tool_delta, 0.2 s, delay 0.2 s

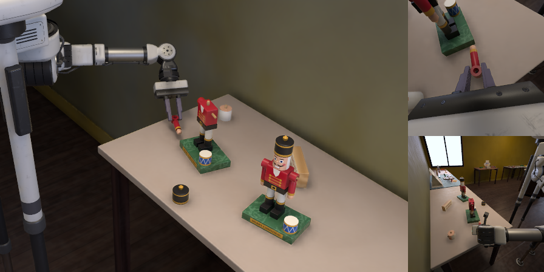R -38 1031 1626, 19 69 -70, -97 1 -25, 24. Base. Camera 1080, 3 56 83, 100 -6 0

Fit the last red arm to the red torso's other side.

R599505500503454495476 B500500500
